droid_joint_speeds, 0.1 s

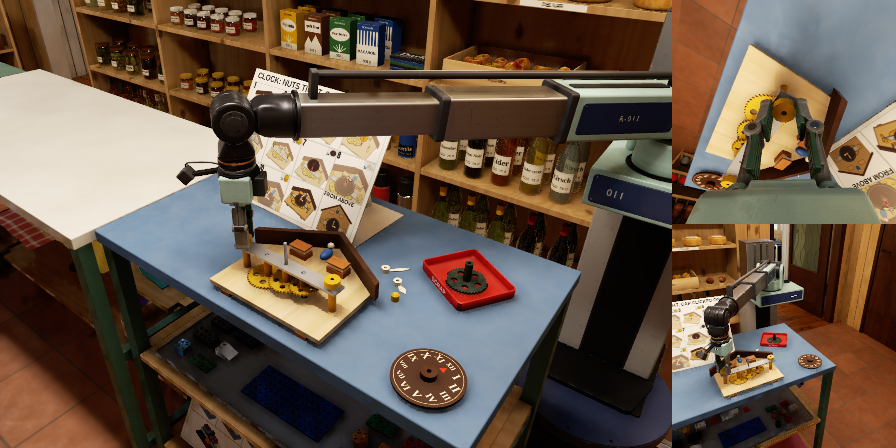R joints 38 94 223 223 0 -94 17, 758 -562 89, 0 0 -100, -82 -57 0, 26. Torso joints 584. Base. Camera 1303 65 621, -67 -52 -53, -61 79 0

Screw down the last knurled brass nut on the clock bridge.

[0.00, 0.00, 0.000, 0.000, 0.00, 0.00, 2.23, 0.81, 0.000, 0.000, 0.000, 0.00]
